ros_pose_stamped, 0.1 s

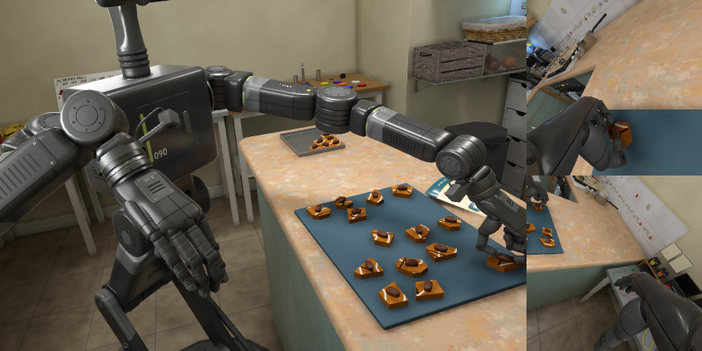R 401 -268 1132, 0 0 -100, 100 0 0, 96, tips 15 -12 123, 21 106 124, 4 106 125, -13 107 122, -28 104 102. L 729 228 932, 0 0 -100, -100 0 0, 17, tips 17 -24 107, 18 -67 108, 6 -44 74, -10 -40 66, -22 -39 60. Base. Camera 781 -538 1458, -58 69 -42, 79 60 -10
right_pose: {position: {x: 0.4014, y: -0.2683, z: 1.1319}, orientation: {x: -0.707, y: -0.707, z: 0.000, w: 0.001}}
right_gripper: {position: 0.0960}
right_thumb: {thumb_x: 0.0149, thumb_y: -0.0120, thumb_z: 0.1231}
right_index: {index_x: 0.0211, index_y: 0.1056, index_z: 0.1242}
right_middle: {middle_x: 0.0039, middle_y: 0.1063, middle_z: 0.1253}
right_ring: {ring_x: -0.0125, ring_y: 0.1067, ring_z: 0.1216}
right_little: {little_x: -0.0282, little_y: 0.1043, little_z: 0.1022}
left_pose: {position: {x: 0.7295, y: 0.2277, z: 0.9319}, orientation: {x: 0.706, y: -0.708, z: 0.000, w: 0.001}}
left_gripper: {position: 0.0167}
left_thumb: {thumb_x: 0.0171, thumb_y: -0.0237, thumb_z: 0.1066}
left_index: {index_x: 0.0176, index_y: -0.0668, index_z: 0.1078}
left_middle: {middle_x: 0.0057, middle_y: -0.0439, middle_z: 0.0738}
left_ring: {ring_x: -0.0099, ring_y: -0.0400, ring_z: 0.0660}
left_little: {little_x: -0.0215, little_y: -0.0389, little_z: 0.0596}
base: {forward: 0.0000, left: 0.0000, turn_left: 0.000}

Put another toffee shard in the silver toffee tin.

right_pose: {position: {x: 0.4015, y: -0.2684, z: 1.1319}, orientation: {x: -0.707, y: -0.707, z: 0.000, w: 0.001}}
left_pose: {position: {x: 0.7295, y: 0.2280, z: 0.9318}, orientation: {x: 0.706, y: -0.708, z: 0.000, w: 0.001}}
left_gripper: {position: 0.0113}
left_thumb: {thumb_x: 0.0171, thumb_y: -0.0273, thumb_z: 0.1066}
left_index: {index_x: 0.0176, index_y: -0.0618, index_z: 0.1078}
left_middle: {middle_x: 0.0057, middle_y: -0.0439, middle_z: 0.0739}
left_ring: {ring_x: -0.0100, ring_y: -0.0398, ring_z: 0.0657}
left_little: {little_x: -0.0213, little_y: -0.0390, little_z: 0.0598}
base: {forward: -0.0001, left: 0.0000, turn_left: 0.000}
